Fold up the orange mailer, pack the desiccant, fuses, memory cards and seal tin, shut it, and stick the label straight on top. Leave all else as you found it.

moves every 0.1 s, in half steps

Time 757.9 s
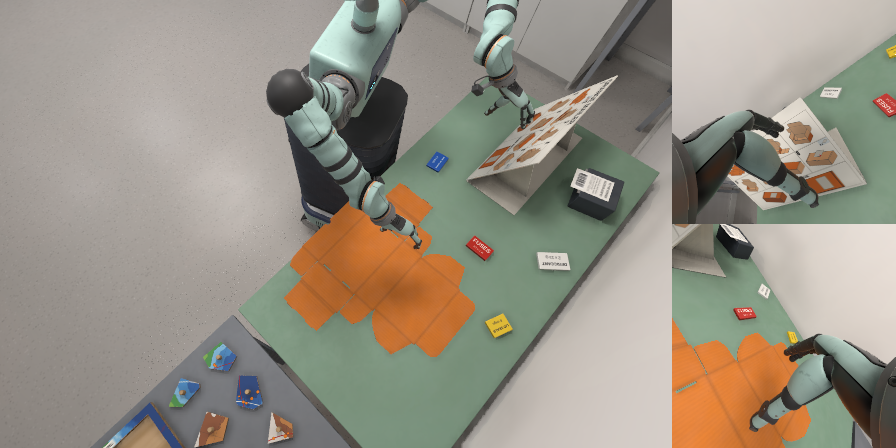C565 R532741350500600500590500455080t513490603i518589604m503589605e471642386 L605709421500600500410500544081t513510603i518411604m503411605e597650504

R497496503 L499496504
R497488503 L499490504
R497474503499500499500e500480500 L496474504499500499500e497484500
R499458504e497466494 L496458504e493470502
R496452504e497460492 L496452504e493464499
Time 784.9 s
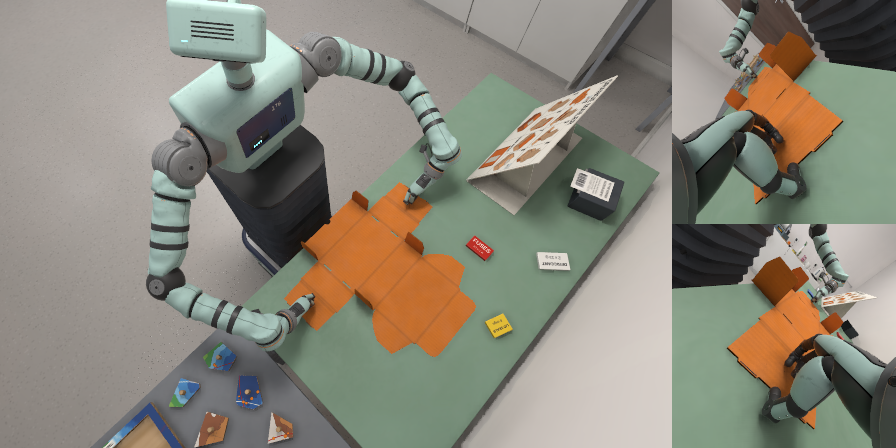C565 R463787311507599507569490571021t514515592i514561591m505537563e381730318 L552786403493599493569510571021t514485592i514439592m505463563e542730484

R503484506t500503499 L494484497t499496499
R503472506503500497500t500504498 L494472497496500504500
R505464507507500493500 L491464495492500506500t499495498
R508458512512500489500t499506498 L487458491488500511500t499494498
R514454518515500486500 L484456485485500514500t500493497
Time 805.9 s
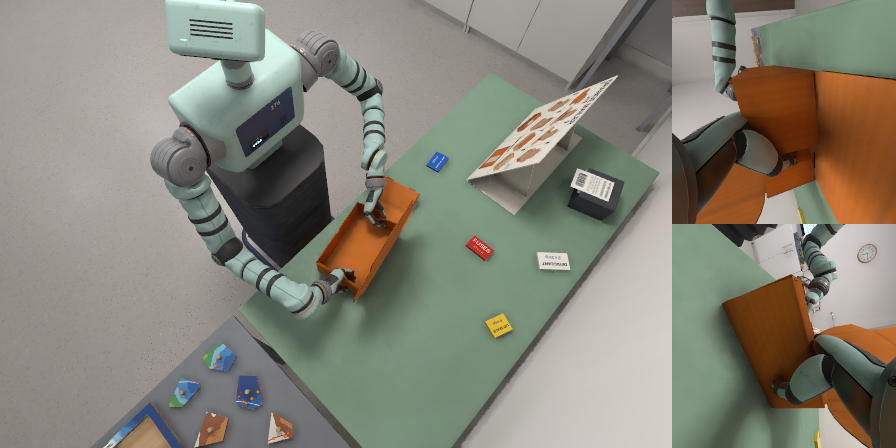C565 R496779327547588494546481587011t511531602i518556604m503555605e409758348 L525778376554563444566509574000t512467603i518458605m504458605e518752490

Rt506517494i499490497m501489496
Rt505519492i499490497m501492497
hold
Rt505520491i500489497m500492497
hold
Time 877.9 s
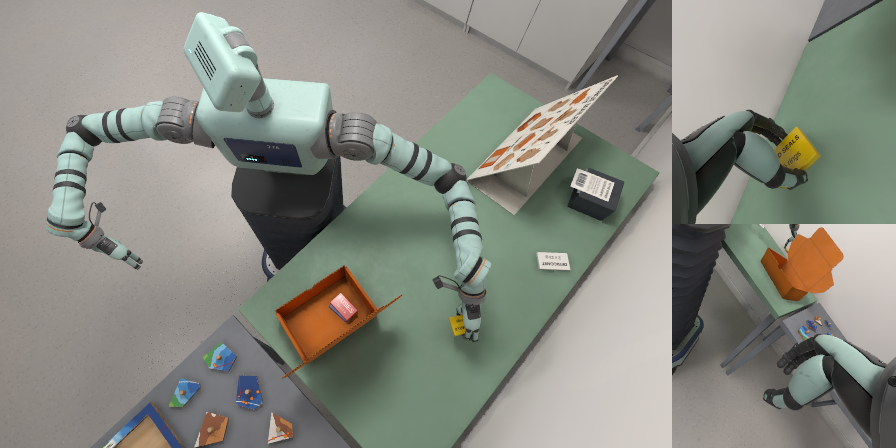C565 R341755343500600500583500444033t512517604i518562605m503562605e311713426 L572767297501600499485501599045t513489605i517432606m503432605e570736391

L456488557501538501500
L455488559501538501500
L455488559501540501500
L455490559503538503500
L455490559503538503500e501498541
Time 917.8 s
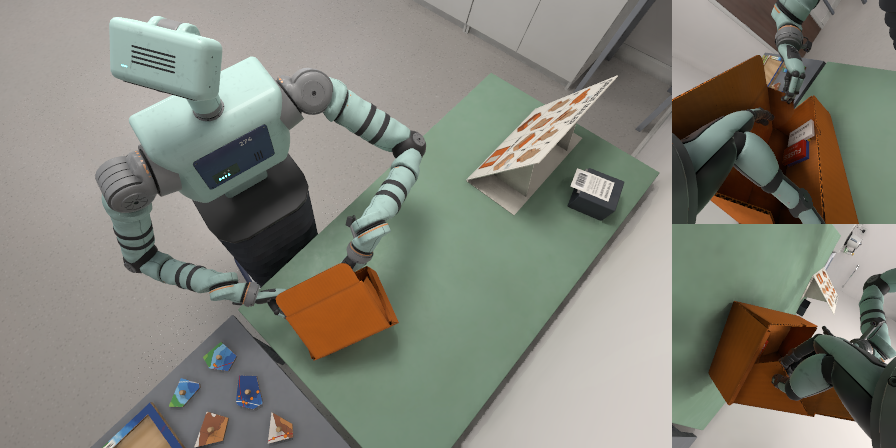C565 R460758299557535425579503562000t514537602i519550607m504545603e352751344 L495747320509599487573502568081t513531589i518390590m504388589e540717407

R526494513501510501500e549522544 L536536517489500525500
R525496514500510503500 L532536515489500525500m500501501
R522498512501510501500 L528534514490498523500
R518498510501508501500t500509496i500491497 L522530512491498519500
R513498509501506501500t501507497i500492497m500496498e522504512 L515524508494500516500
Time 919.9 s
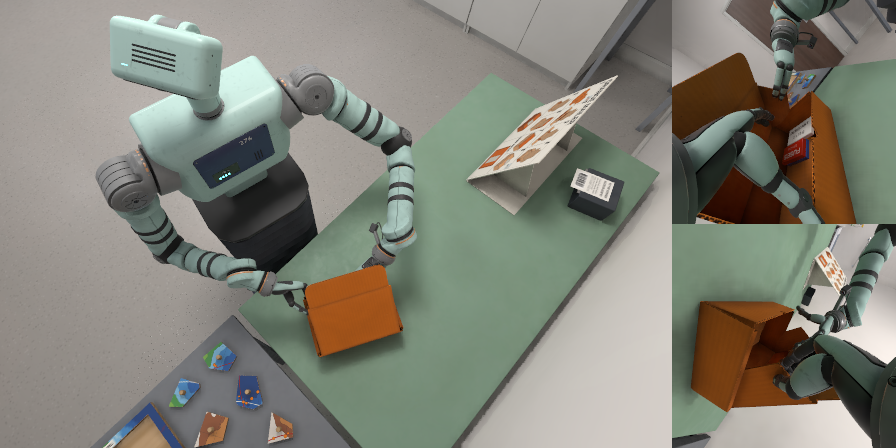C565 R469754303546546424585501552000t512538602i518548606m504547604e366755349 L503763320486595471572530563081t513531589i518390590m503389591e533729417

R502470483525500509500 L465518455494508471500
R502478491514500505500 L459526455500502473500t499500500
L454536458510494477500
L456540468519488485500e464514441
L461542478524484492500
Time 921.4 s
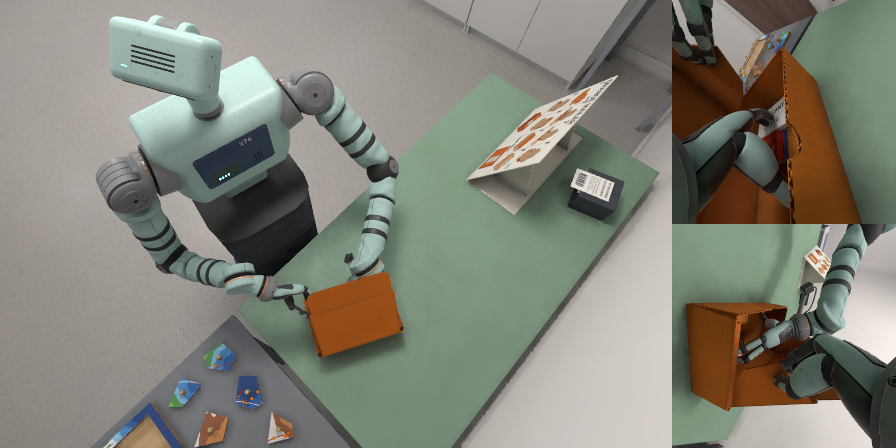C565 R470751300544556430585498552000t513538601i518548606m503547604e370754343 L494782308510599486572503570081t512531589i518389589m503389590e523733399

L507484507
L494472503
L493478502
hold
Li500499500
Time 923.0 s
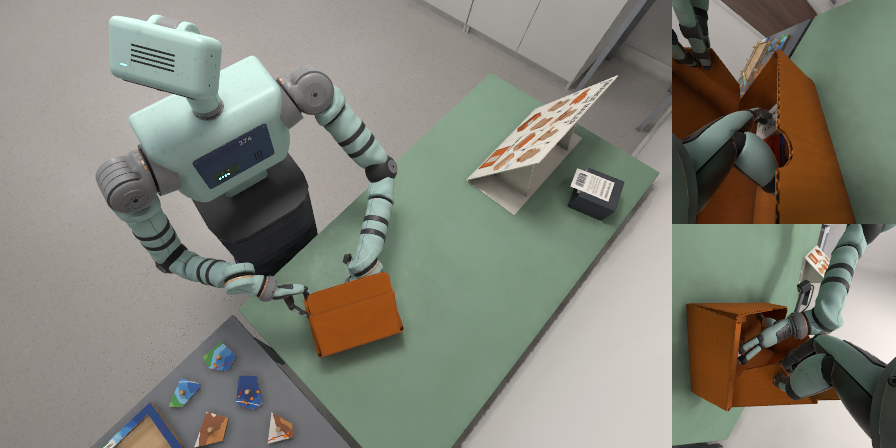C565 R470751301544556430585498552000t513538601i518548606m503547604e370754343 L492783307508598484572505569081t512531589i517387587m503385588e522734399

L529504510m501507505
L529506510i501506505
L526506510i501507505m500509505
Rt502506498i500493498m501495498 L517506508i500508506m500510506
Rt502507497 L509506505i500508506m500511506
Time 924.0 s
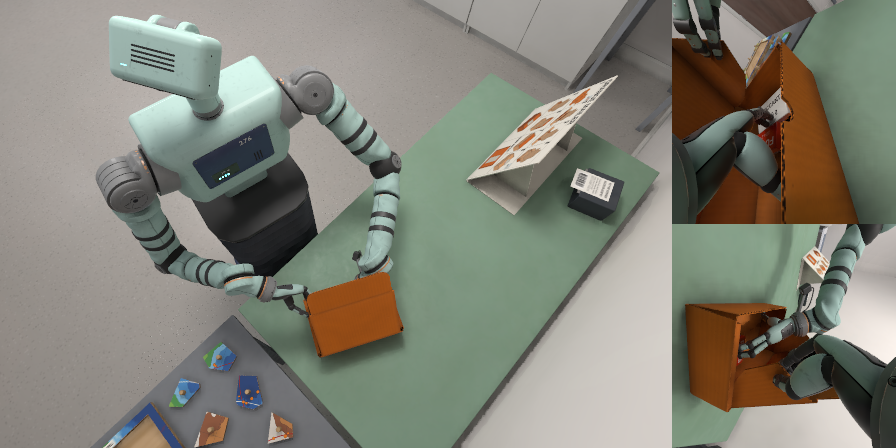C565 R470751300546557432584496553000t513538601i518548606m503547604e369753342 L499782309508598484572505569081t512529591i518391590m503392593e525732401

R496492496510486492500t502509496i500492498m500494497 L495484490509486502500m501511509
R497492494510486492500 L491486492509474511500t500493504i500506504m500506503
R498492496510486492500t502510496 L490488493508470515500i500506503m500505503
R499492499508486491500t502512495 L488488492508470518500t500496502
R497496500505490494500 L488488492507470519500t501499501i500504502m500503501
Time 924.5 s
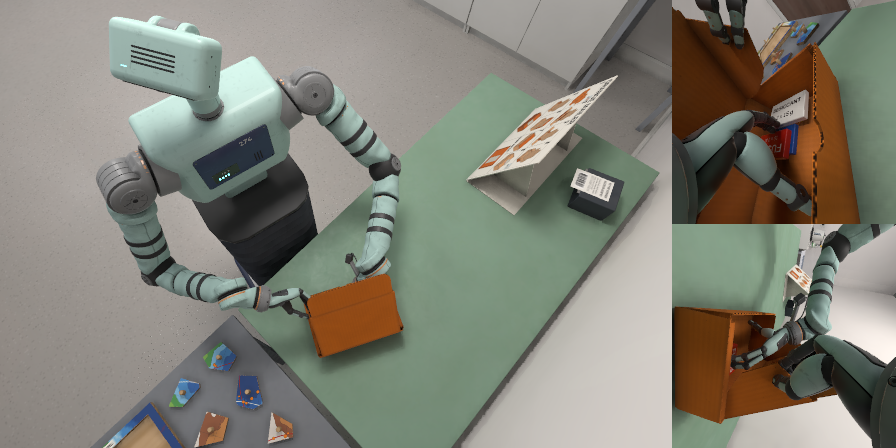C565 R470750299558558444576485563000t513537602i519548607m503547604e364750332 L497779307499600493555507583081t512518599i518404600m504403601e524733400

L488488492505470518500t500505497i500500501m500501501
Rt502512495i499491497 L487488491507470517500t500501500i500500501
L485490489508470518500t500495502i500502501m500502501
L484492488507470519500t500483506i500510503m500507502e478516494
L481494485505470518500t500498501i501500500m499500500
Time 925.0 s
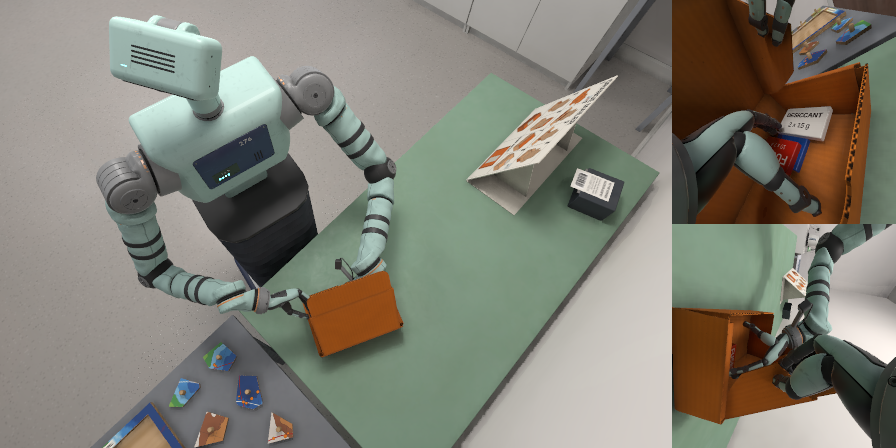C565 R470750299560559445575484564000t513537602i519548607m503547604e363749331 L492777304483598497527508596081t513514601i518407602m504406603e520736399

L478496483505470518500t500503498i500497499m500498499
L478496480505470518500t500507497i500495498m500496499
Rm501493496 L475496480507470517500
L475498480507470517500
L476498481505470518500
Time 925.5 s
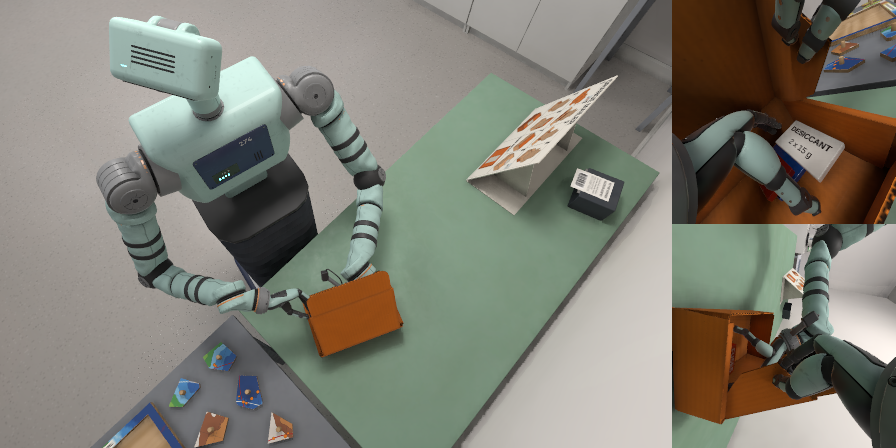C565 R470750299560559445575484564000t513537602i519548607m503547604e363749331 L486777298467594496497504600081t513517600i518405601m503404602e513739395

L478496483505472518500
L485496489503482511500
L494498497
R500496503
Lm500497499
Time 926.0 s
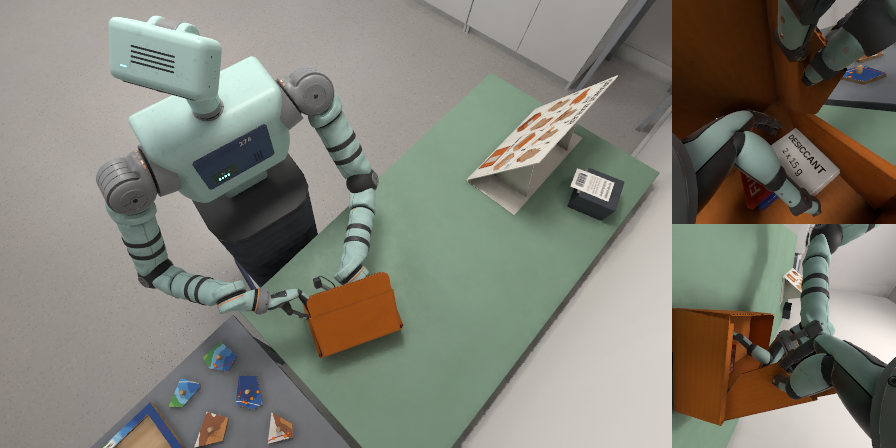C565 R470750299560559445575484564000t513537602i519548607m503547604e363749331 L482776295459591493483500599081t513517600i518405601m504406603e508741394

L500500500500500497500
L493508499500496494500m500496498
L489516498500490492500
L491520498
L497520500500498497500m499495498
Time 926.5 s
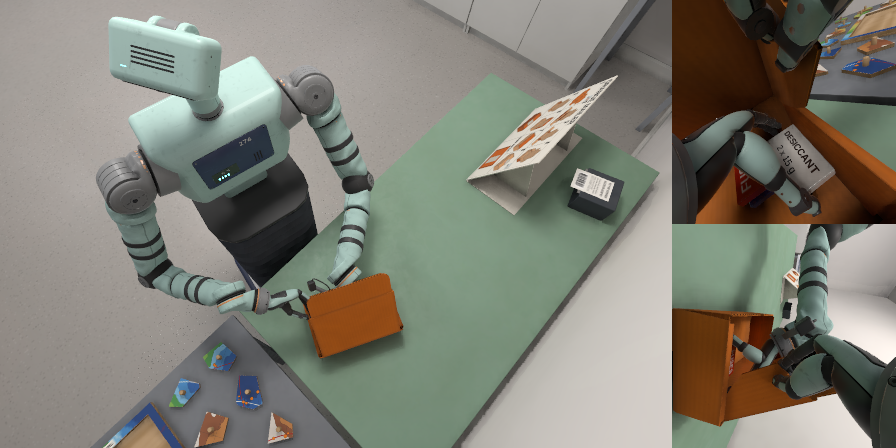C565 R470750299560559445575484564000t513537602i519548607m503547604e363749331 L481780295464593490478502598081t513517600i518405601m505406602e505743394

L499514501
Lm498494498
Lm498494499
Rt503512494
Lt500498502i500501501m498498501
Lt500496503i500503503m499504503
Lm499505503
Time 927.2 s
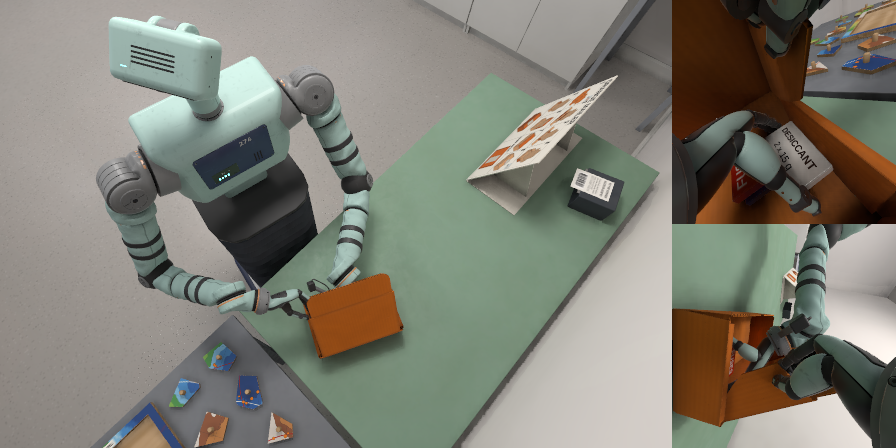C565 R470750299560559445575484564000t513537602i519548607m503547604e363749331 L481782295464593490478502598081t512516601i518405601m504406603e504743395

Lt500492503i500506503m500506502
Lt500492503i500507503m500507501
L500496503t500497501i500502501m500506500
Lt500497501i500503501m500501500
Lt500491503i500506502
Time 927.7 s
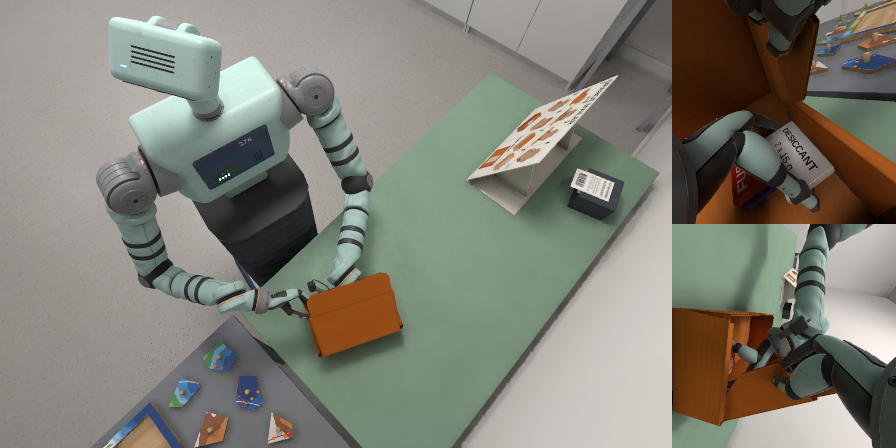C565 R470750299560559445575484564000t513537602i519548607m503547604e363749331 L481782295464593490478502598081t513514602i518408603m503412605e505743395

Lt500486504i500509503m500502501
Lt500484504i500509503m500504501
hold
hold
L500486500t500487503i499510503m500505500
L503474503
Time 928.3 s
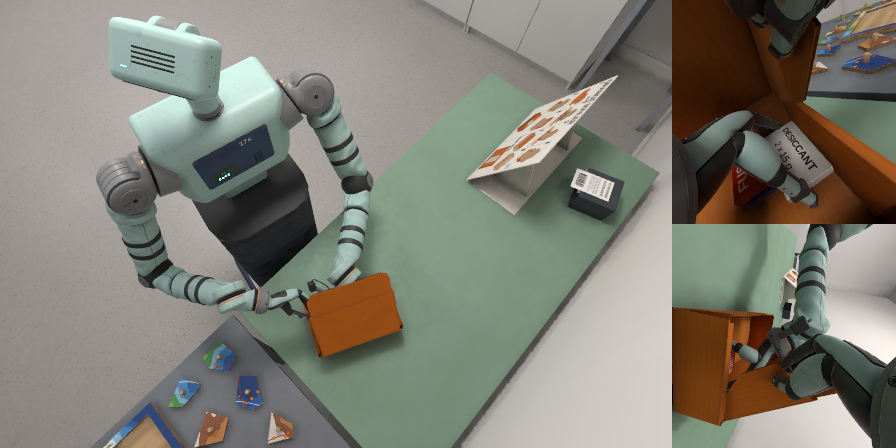C565 R470750299560559445575484564000t513537602i519548607m503547604e363749331 L481781295464593491478501598081t512511603i518408603m503411605e505743394

L516468509500500497500
L529470516500500494500
L535480515501500493500
L535490515502500491500
L535494515504500490500
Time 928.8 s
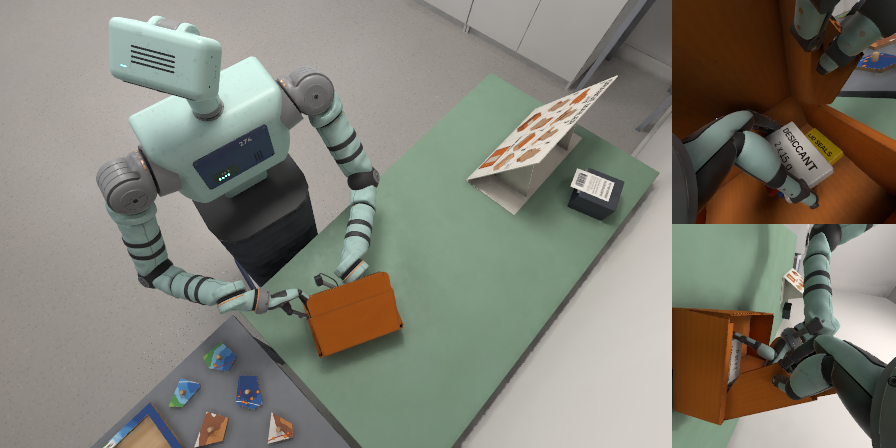C565 R470750299560559445575484564000t513537602i519547607m503547604e363749331 L487775297468594491478502598081t512511603i518409603m503411605e510742397

L532498513502500489500
L522506509503500484500
L509512505505500483500
L501508501504500487500
hold
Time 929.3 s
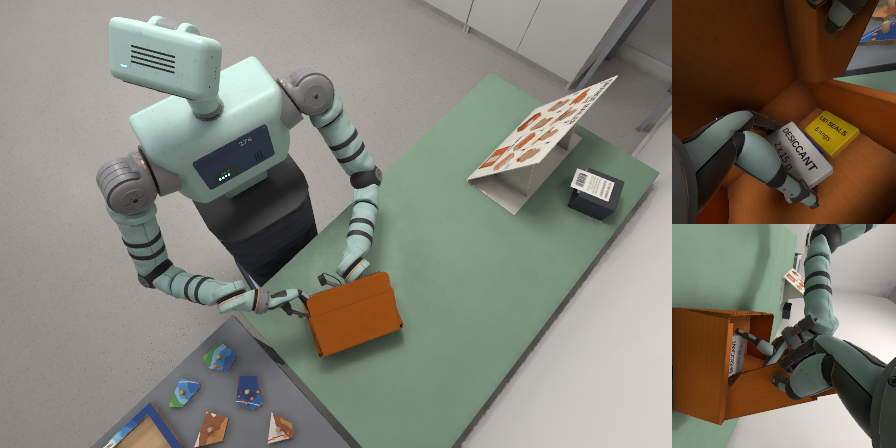C565 R470750299560559445575484564000t513537602i519547607m503547604e363749331 L494777299481598494479502598081t512511603i518409603m503411605e511741397

hold
hold
Lt500494502i500504502m500502501
Lt500501500i500501500m500501500
Li500499499m500499500
Lt500501499i500498499m500498499
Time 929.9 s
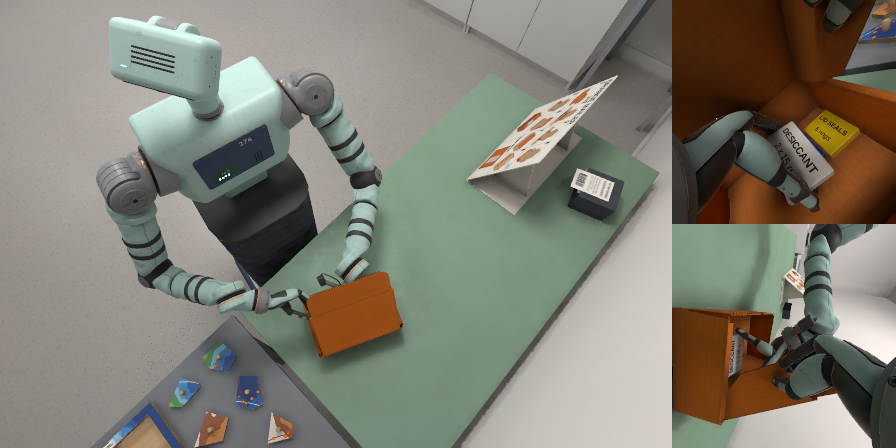C565 R470750299560559445575484564000t513537602i519547607m503547604e363749331 L494777299482598495478502598081t512513602i518410603m503411605e511741397

Lt500503498i500496498m500497499
Li500496498m500496499
Lt500504498i500497498m500494497
hold
hold
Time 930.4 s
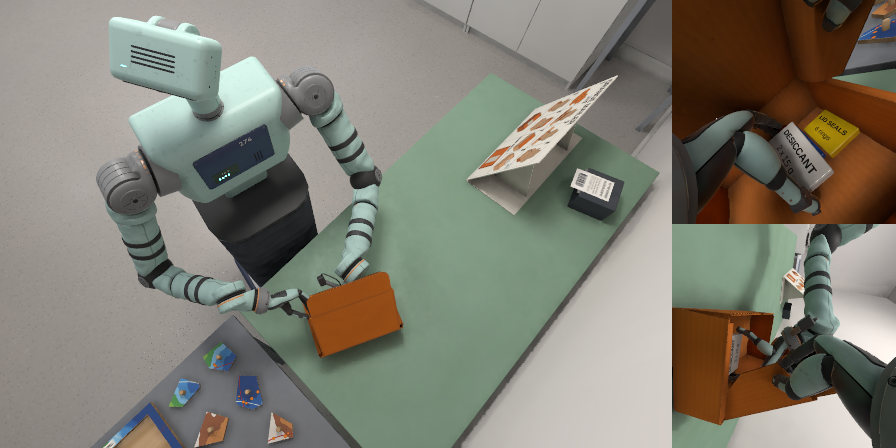C565 R470750299560559445575484564000t513537602i519547607m503547604e363749331 L494777299482598495478501598081t512516600i518405601m503407603e511741397

hold
Lm501496498
hold
L499488501497500506500
L497472503495500517500m500496499
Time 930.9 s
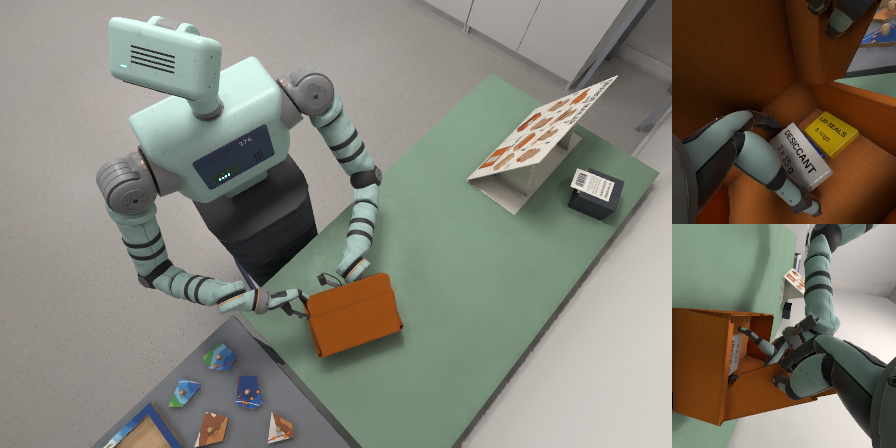C565 R470750299560559445575484564000t513537602i519548607m503547604e363749331 L494777299480598494478502598081t513517600i518404600m504404601e511741397

L486468501494500524500
L466478493494500524500
L451496486495502520500
L442514483498502517500m500500499
L454518488501500511500m500501500
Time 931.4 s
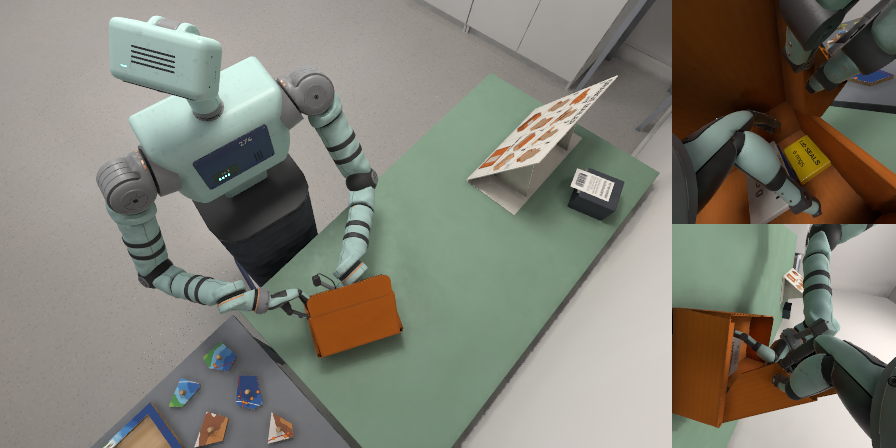C565 R470750299560559445575484564000t513537602i519548607m503547604e363749331 L482775296460591491479500598081t512517600i518404600m504402601e508742396

L477510496m500502501
hold
hold
hold
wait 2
L503496503
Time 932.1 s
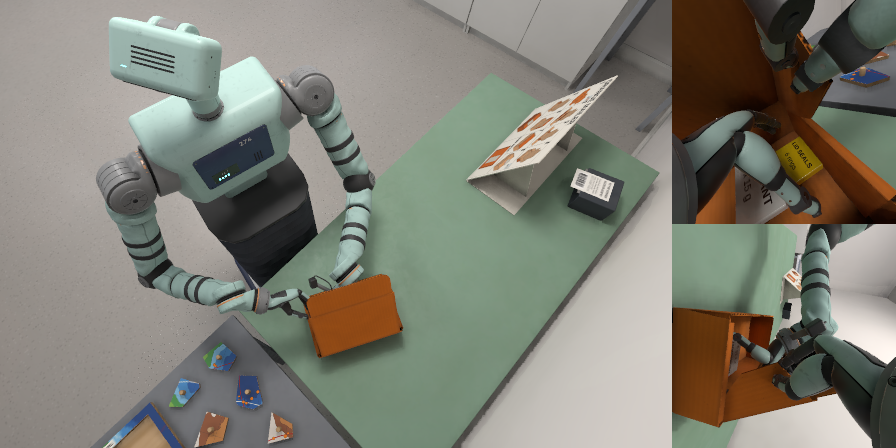C565 R470750299560559445575484564000t513537602i519548607m503547604e363749331 L480776296459591491478500598081t512517600i518404600m504403602e506743395

hold
hold
hold
L499512499497502497500t500493503i500505503m500506503
L498526496494504495500
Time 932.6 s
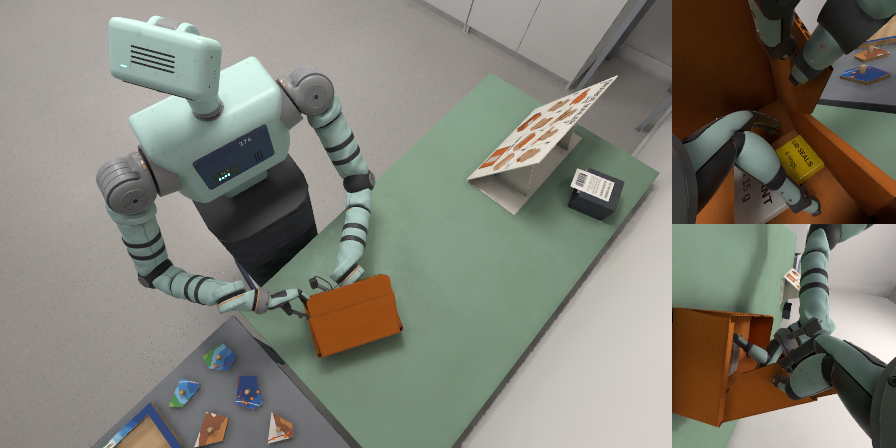C565 R470750299560559445575484564000t513537602i519548607m503547604e363749331 L481778295460591490480502598081t512515601i518406602m504406603e506743395

L498528493494502492500i500506503m500506503
L498522493495500490500i500506503m500505502
L498512496t501498501i500505502m500505501
L499504499m500505500
Lt500498501i500503501
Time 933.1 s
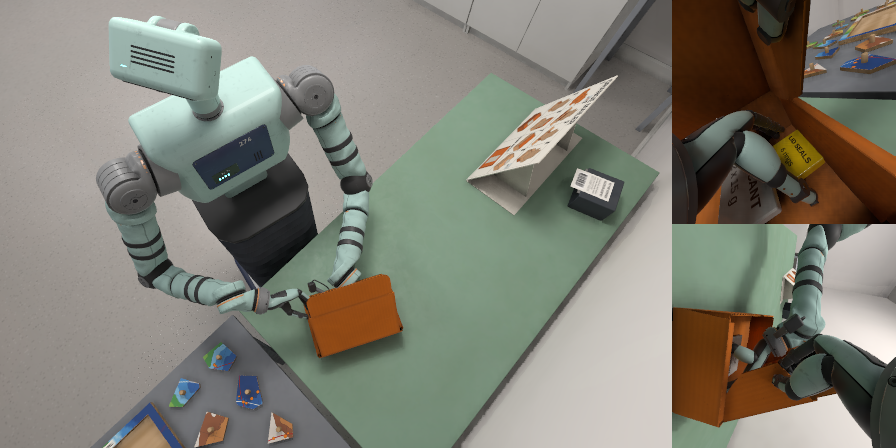C565 R470750299560559445575484564000t513537602i519548607m503547604e363749331 L480783293465593488480505598081t513510603i518413605m504415606e504743395

L499498501t500498501i500506501m500504500
Lt500498501m500505500
L500498503t500497501i500504500
L500500503t500495501i500503500m500505500
Lt500494500i500503499m500505500
Li500503500
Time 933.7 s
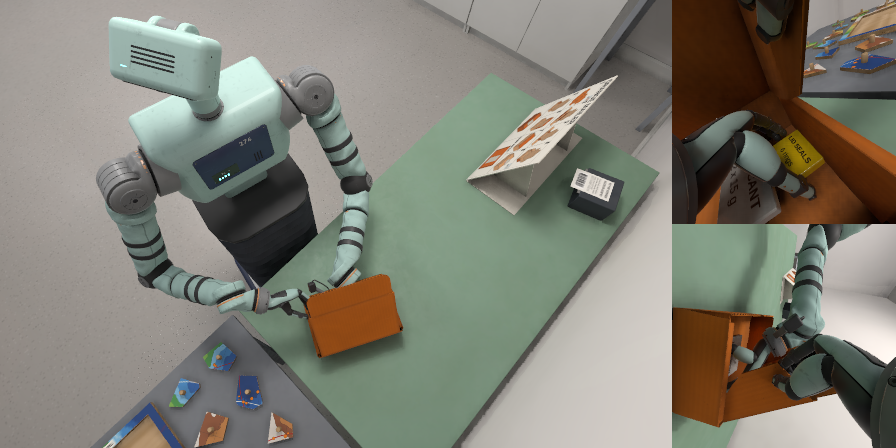C565 R470750299560559445575484564000t513537602i519548607m503547604e363749331 L480783293465593488480505598071t513505605i518422605m504420605e504743395

Lt500496500i500503500m499505500
Lt499494500i500505500m499505500
Lt499494500i500504500
Lt499494500i500504500m500505500
Lt499494500i500504500m500505500
Lt499493500i500504500m500505500
L507500504t499496500i500499500m500505500
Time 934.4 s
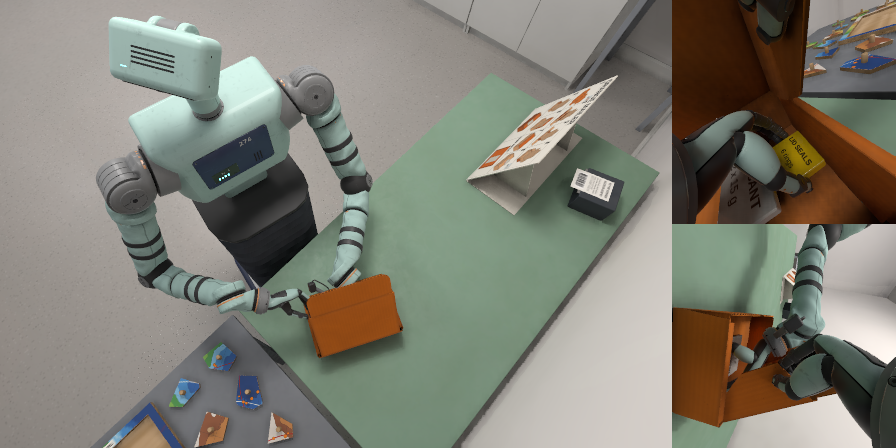C565 R470750299560559445575484564000t513537602i519548607m503547604e363749331 L480783293465593488480505598060t513499604i518427606m504425605e504743395

L513500506t499499500m499505500
L517500508m499505500
L519500509t499496500i500501500m499500500
L520500507t500490500i500504500m500501500
L517500508t500485500i500507500m500502500
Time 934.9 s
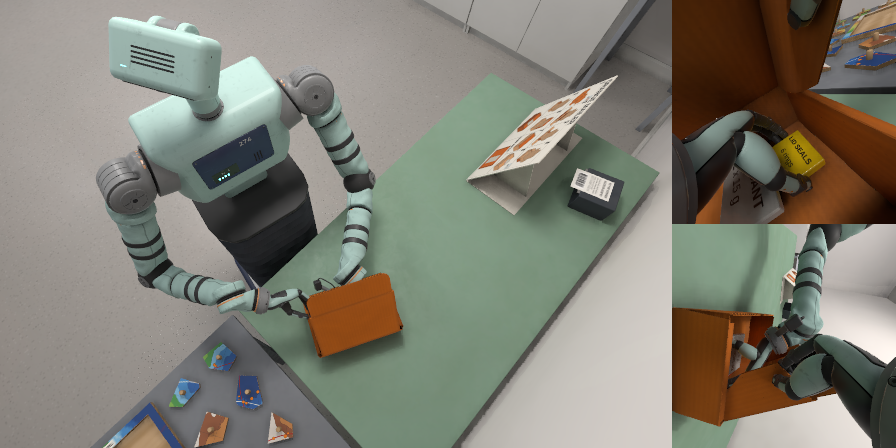C565 R470750299560559445575484564000t513537602i519548607m503547604e363749331 L485783295465593488480505598057t514497604i518426605m504428605e507743396

L512498505t500485500i500508500m500504500
Lt499486500i500509500m499506500
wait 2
Lt500493500i500504500m500503500
L500500503t501500500i500499500m501500500
Lt500501500m500499500
Lt500501500i500498500m500498500
Lt500502500i500498500m500497500
Lt500503500i500497500m500496500
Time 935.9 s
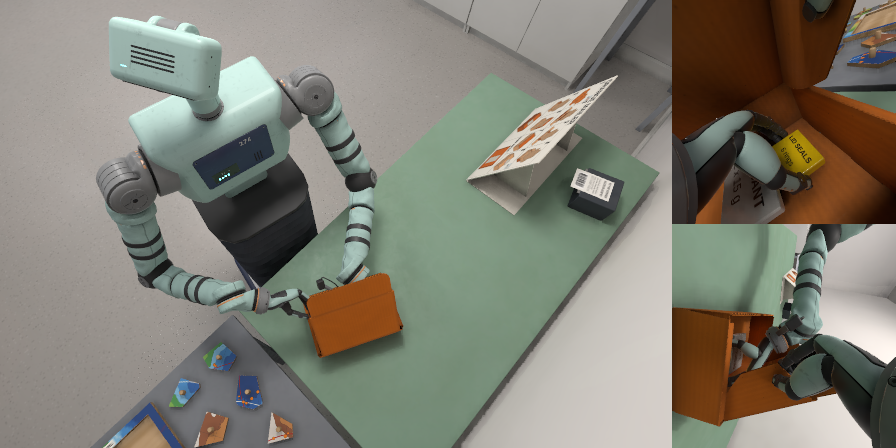C565 R470750299560559445575484564000t513537602i519548607m503547604e363749331 L486783295465593488480505598059t514497604i518424605m505426605e507743397

Lt499507500i500495500m499492500
Lt498507500m499491500
Lt497507500m498492500
Lt497504499
hold
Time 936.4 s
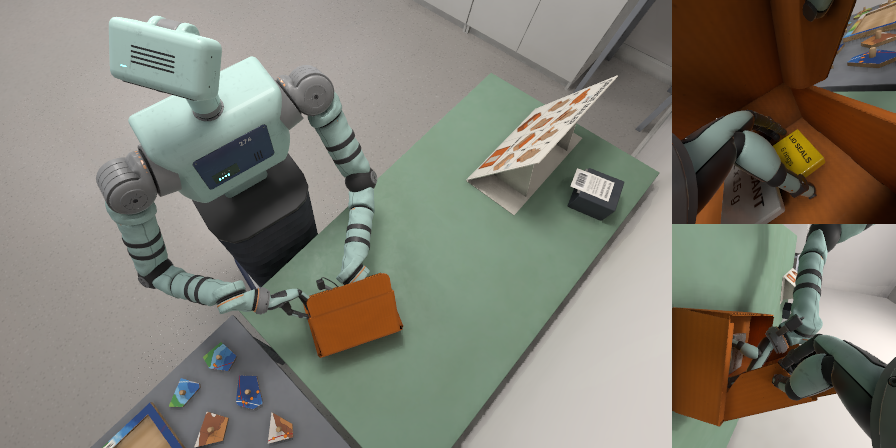C565 R470750299560559445575484564000t513537602i519548607m503547604e363749331 L486783295465593488480505598073t514504605i518420606m504417605e507743397

Lt499496500i500503500m500501500
Lt500487502i499508501m500506501
Lt500480502i499511501m500508500
Lt500484501i500507500
L499486504t499492501i500501500m500502500
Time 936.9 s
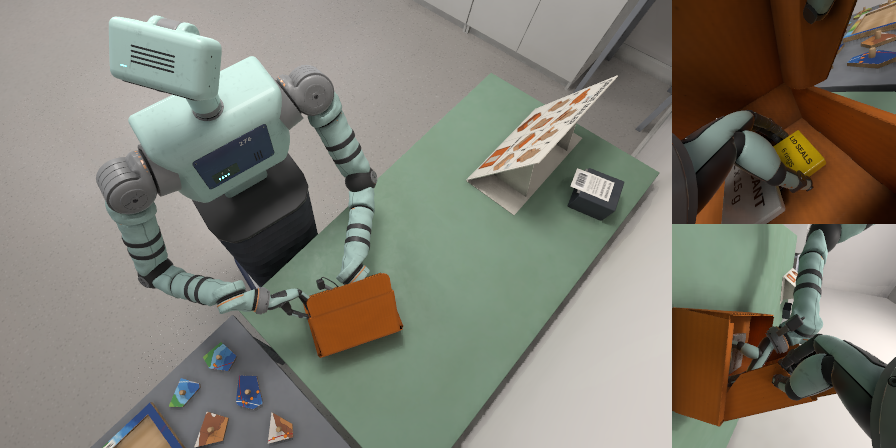C565 R470750299560559445575484564000t513537602i519548607m503547604e363749331 L486783295465593488480505598059t514497606i517427606m503423605e508743396

L499458510t499507499i500488497m500489498
L502440518497502494500t501523493i500480494m500477494
L506438527494508486500t500528490i500476491
L510446533491514481500t500522491i500481492m500484494
L515460535489518476500t498511494m500491496
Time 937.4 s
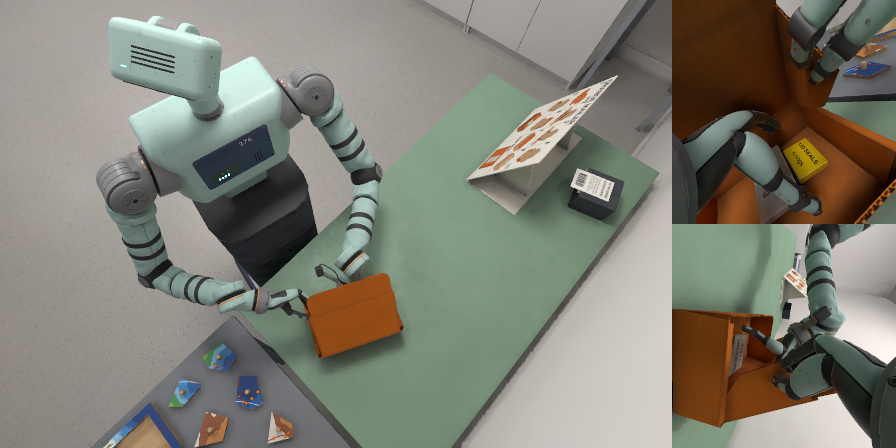C565 R470750299560559445575484564000t513537602i519548607m503547604e363749331 L487771300471595486485510598081t513517600i518405600m503404601e512742402

L517468535489522471500t500504497m500492496
L517470535489522471500m500494496
L517470537487522472500m500495497
L519470539487522472500t500502499
L523474540492524474500
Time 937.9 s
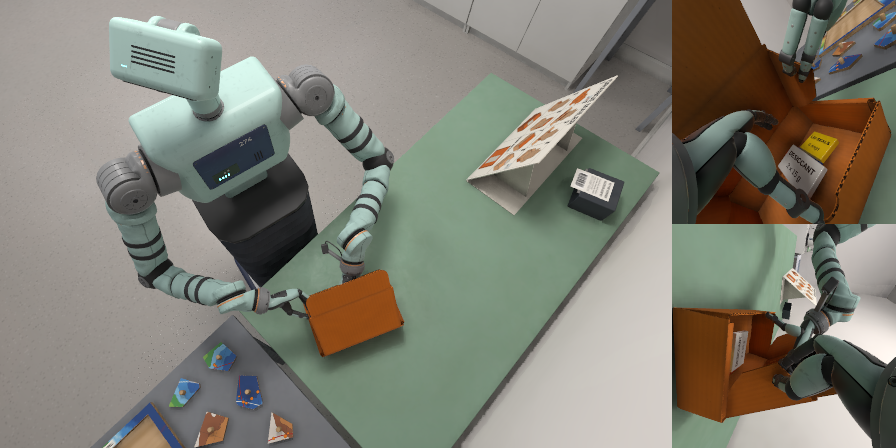C565 R470750299560559445575484564000t513537601i519547607m503547604e363749331 L494762310495597477511523597081t513523596i518398596m503395596e521739411

L529478542495528476500
L535480542496530480500m500502501
L541484545498532485500
L545488546501534487500m500503502
L545488546504536487500
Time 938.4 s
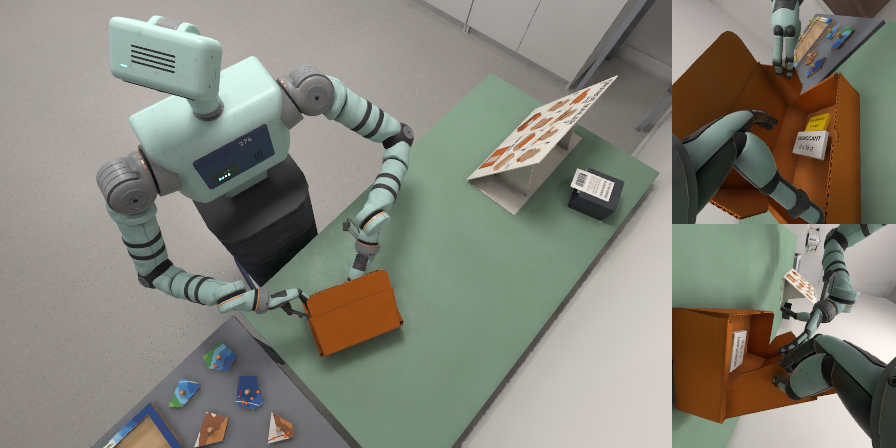C565 R470750299560559445575484564000t513537601i519547607m503547604e363749331 L504758322506596474542522588081t513524595i517398596m503396597e536725422

L546488544504536487500
L549486541502536489500
L554484535504536490500e528444520
L561480528507534490500
L566476522507534490500
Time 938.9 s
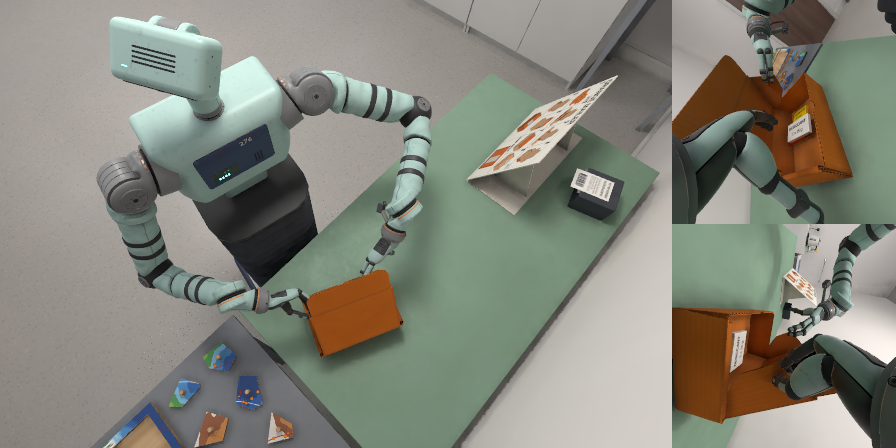C565 R470750299560559445575484564000t513537602i519547607m503547604e363749331 L517755332508596474569513571081t513524595i517398596m503397598e546709429

L572474516505536491500
R499502504493502499500 L577470510505536491500
R498512511484508499500 L577466505507536493500
R495520514479510500500 L566456487508530488500
R495520514474512498500 L545442457508522485500
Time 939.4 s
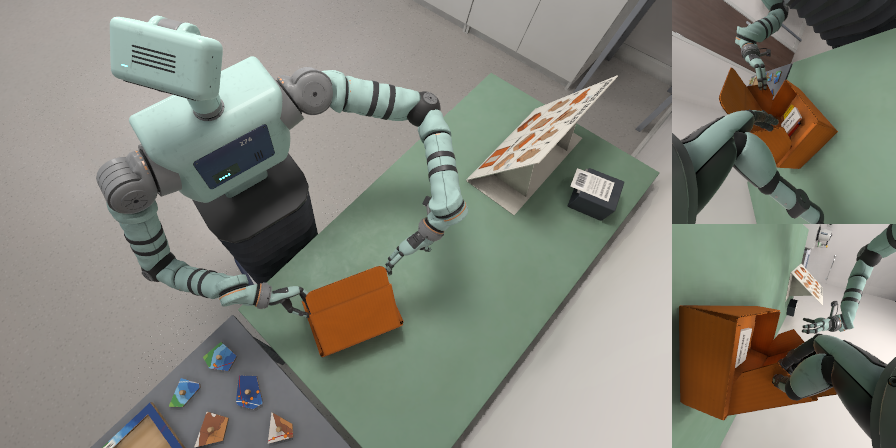C565 R469752301557553437578491562000t513537601i519547607m503547604e363752338 L539746334509597477591502542081t513524595i517398596m503397598e549700423

R495520514474512498500e503516568 L511438434509512484500
R495522512476512497500e503514568 L471446428509502481500
R495524512476512497500e500508559 L436462437506496481500
R495524512476512497500e497504545 L410484454505494486500
R496518510480510498500e496502529 L398498464505494488500
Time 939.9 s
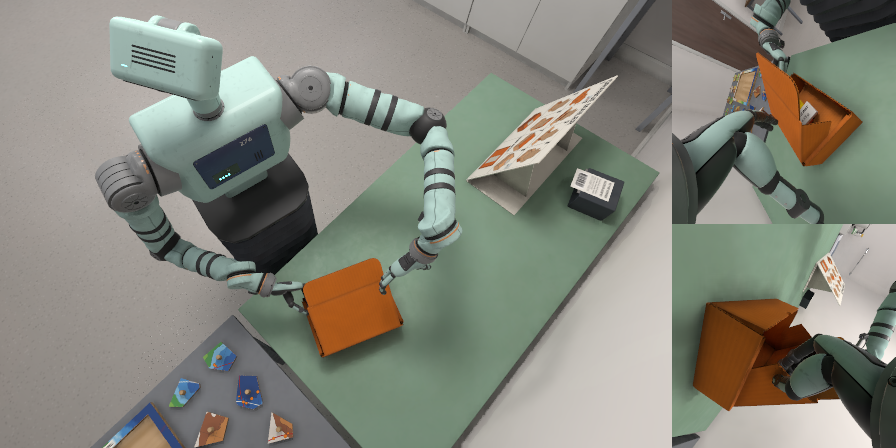C565 R469758304550534420584503554000t513537602i519547607m503547604e363755354 L530735317523596484591485539081t513524595i517398596m503397598e548694403

L396504468504494490500
L405510477502494491500
L419518489
L445516499
L476506503499500499500
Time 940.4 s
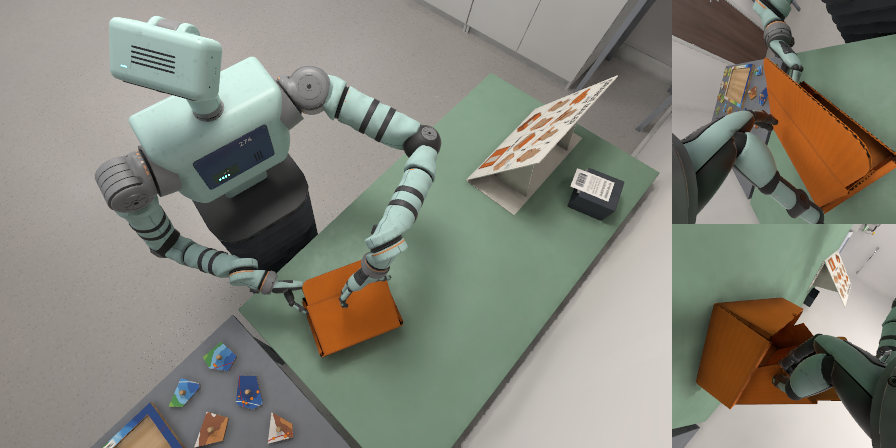C565 R469759304548531418585505552000t513537602i519547607m503547604e363755356 L508739312529595487588479542081t513524595i517398596m503397598e544695392

hold
hold
R500498503t502510496i499494498m501495497 L492504517507494498500
R503498503t501503499i500498499m500498499e501500493 L486512530513490498500
R503498503t500499500i500501500m500501500e501498487 L488506522514492496500
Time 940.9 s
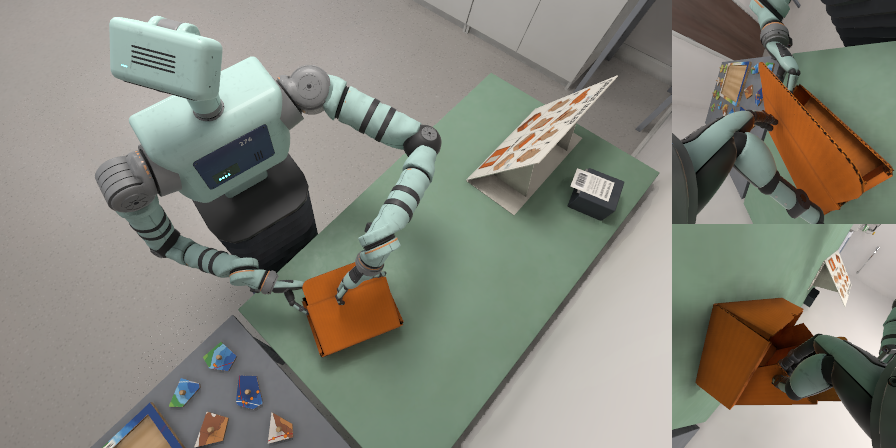C565 R469760304548531418585505552000t513536602i519547607m504547603e363755355 L505741316531595492586475545081t513524595i517398596m503397598e544695393

R503498503t500499500i500502500m499502500e499498489 L496496507512496495500
R503496503t499499500i500502500m500502500e501500493 L499494501508500497500i502500500
Rt500498500i500503500m500503500e503500497 L497498500
Rt499494500i500507499m500506500 Li503500500
Rt499489501i499508499m500506501
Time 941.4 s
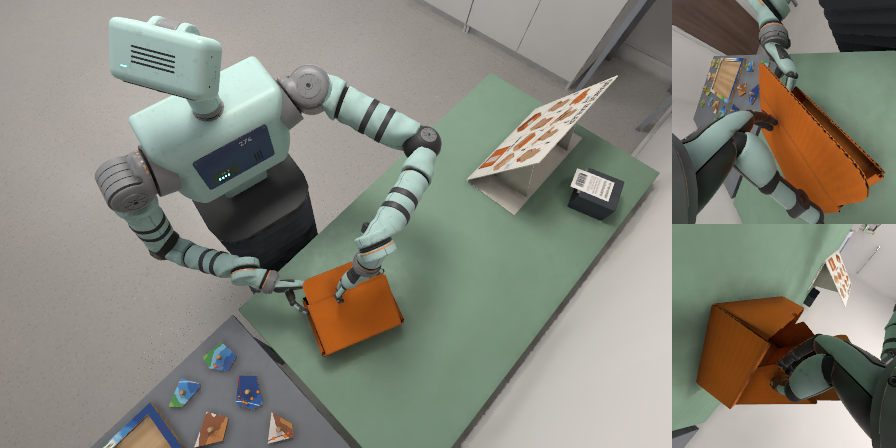C565 R470759305548531418585505552006t513532602i519551606m503551604e363755354 L505741316533594498585471545081t513524596i517398596m503397598e543693390

Rt499488502i499506499
Rt500493502i499503500
Ri499500500m500502501
hold
Li502500500
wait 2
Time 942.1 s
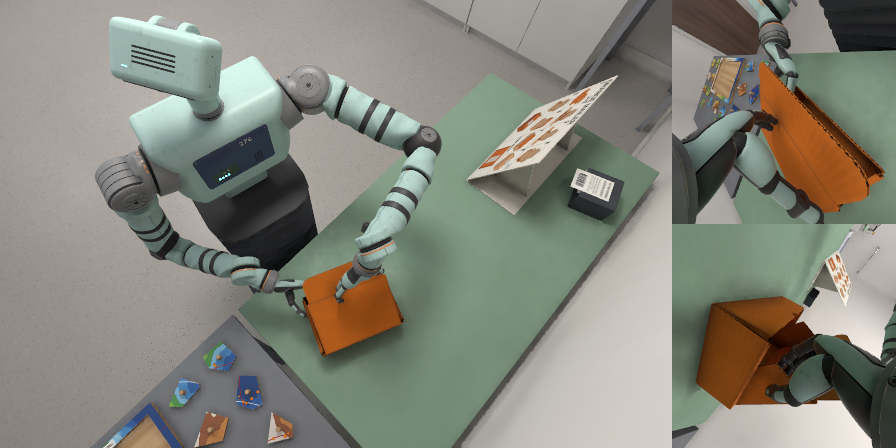C565 R470760305548531418585505552021t513522604i518556606m503556605e363755354 L505741316533594498585471545081t513524596i518398596m503397598e543693390

R485492540516504503500t500504500i500496500m500497500e496502531 L500496506506496497500
R467488575529508507500t500504499i500497499m500499500e484500548 L500496508512494495500i502500501
R447486552533510508500t501514496i500491497m501496498e467494522 L499494507514492496500
R431488511534510510500t500501500i500499500m500499500e459492495 L496494504514492496500
R431490472534510510500t501508498i500494499m500497499e465490473 L497496500511492499500
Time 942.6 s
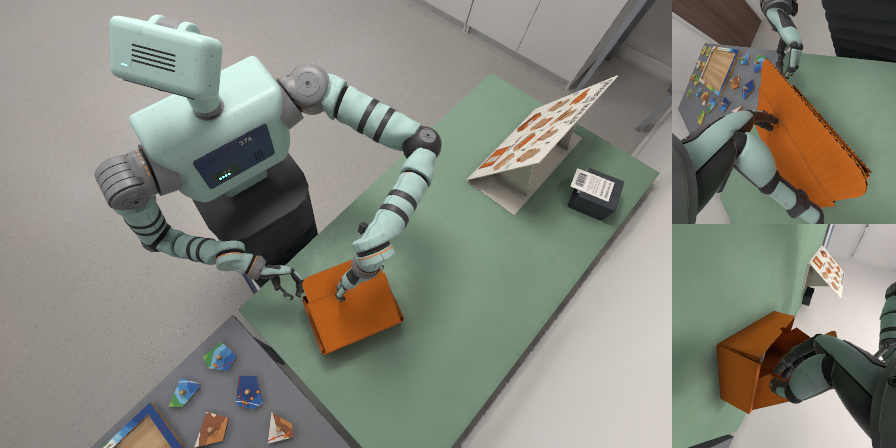C565 R457758314539555426589498545009t513530603i518551604m504553604e356754360 L505740318535593511581464547081t513524596i519397596m503397598e542689387

R443492446534510510500t501514494i499490496m500494498e480492450 L496500499510492504500i501502501
R482494424534510510500t500497501i500501500m500501500e519496423 L497500500509494505500
R521498411534510510500t500503500i500498500m500499500e556498405 L499500504509494505500i500501500
R539498406533510511500t499490504i501506503m500502502e570492399 L500500506504492504500
R542498406532508510500t500501500i500500501m500499500e571482400 L498502509500490503500
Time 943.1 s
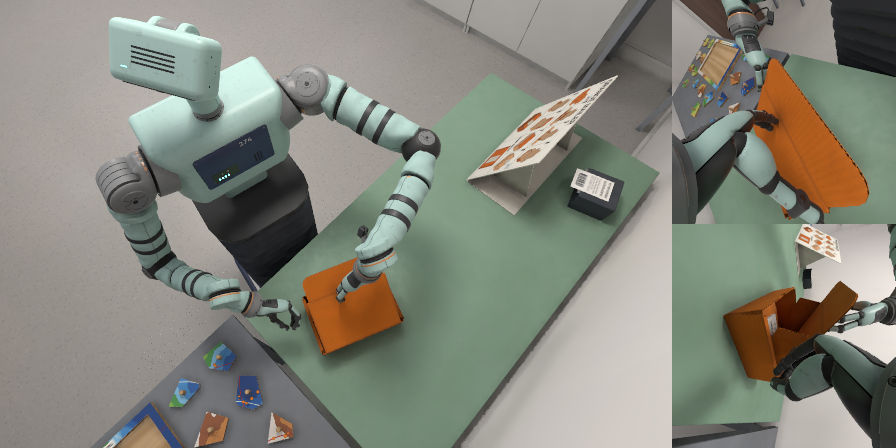C565 R458759292527580446593493535005t513532603i518549605m503551605e363752338 L505741318530594519579465550081t513524596i519398596m503397598e542689385

R545500408533508508500t499493502i500504501m500500501e570472407 L490514520499480501500i499501500
R548500411533510508500t500496501e575462414 L483526533499470501500
R554502417533510508500m500501501e581456419 L479534538499466501500
R563506422533510508500e587448428 L479538535499466501500
R570510434533510511500e596442438 L480538531499466501500i501500500
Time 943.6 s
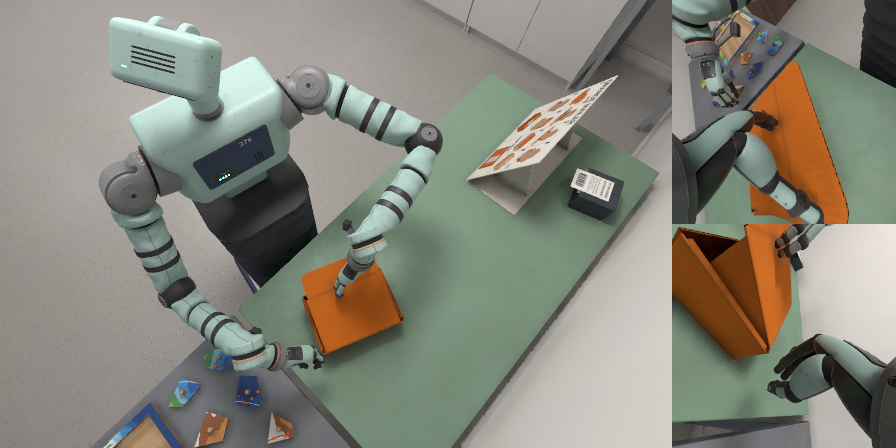C565 R473762268516595474597491524011t513527605i517552605m503552605e384741315 L500749327521594525561467572081t513524595i517399596m503397598e544692392

R577514456532508510500 L480538528499466501500
R584520500527504509500e588444471 L480540525500466500500i501499500
R585522537522502509500e573446479 L481538521499466499500
R579524550519500509500e569452489 L481534518497466500500
R571524550516500506500e573460506 L482526514497466503500
